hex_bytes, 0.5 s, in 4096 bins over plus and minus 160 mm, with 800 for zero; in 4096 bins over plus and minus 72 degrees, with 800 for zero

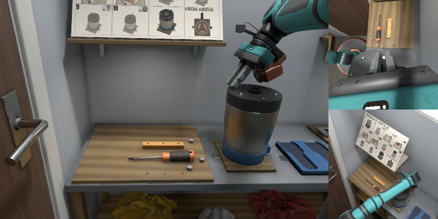R 212 209 680, -55 82 -16, -29 -1 96, 15. Base. Camera 451, 1 41 91, 100 -3 0

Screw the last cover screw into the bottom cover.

8037FB7FF92B80C663FFF800800800
